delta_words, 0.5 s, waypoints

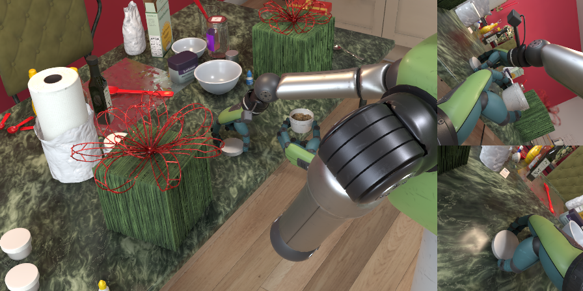R -23 918 1224, 0 100 1, -91 0 42, 61, tips 15 8 124, 24 84 125, 6 83 125, -10 41 63, -21 39 57. L 159 837 1185, 16 -26 95, 99 0 -16, 48, tips 15 -15 124, 24 -79 125, 7 -77 125, -10 -42 56, -22 -42 51. Camera 932, -4 60 80, 100 6 0

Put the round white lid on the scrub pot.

R right 16 up 49 near 9 ccw 3 close 15t501523497i499488499m500488498r500500495l500501496 L right 0 close 15t502478496i499511498m500512497r500500500l501500500
